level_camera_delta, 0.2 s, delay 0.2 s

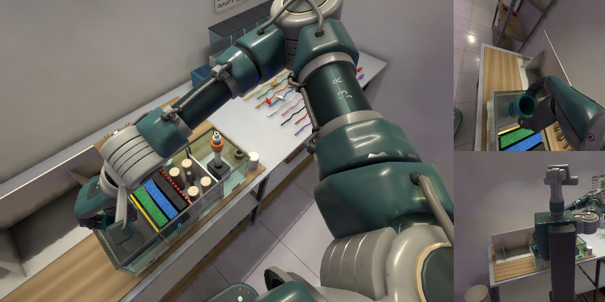R -236 469 157, 0 100 0, -99 0 -12, 52, tips 15 12 124, 24 79 125, 6 80 125, -10 43 56, -22 42 51. Base. Head -28 54. Camera 710, 0 81 58, 100 0 0

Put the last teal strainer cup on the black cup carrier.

R502537487499499500485t501513499i499494500m500494499r500500500l501500500 B500500500
